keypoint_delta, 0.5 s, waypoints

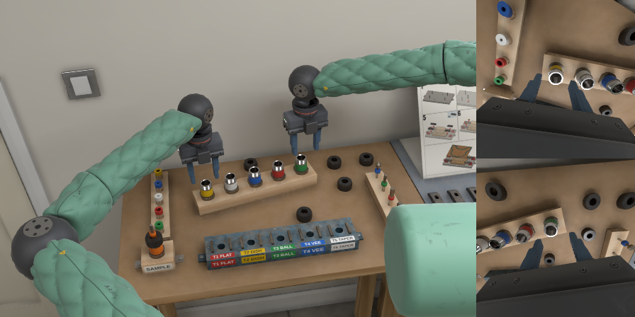R 125 916 1161, 1 100 0, 96 -1 28, 53. L -152 930 1080, 0 100 0, 96 0 27, 53. Base. Camera 1041, -4 63 78, 100 7 0

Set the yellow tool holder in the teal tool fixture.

R490513507498500500498501498 L501499499 B500500500
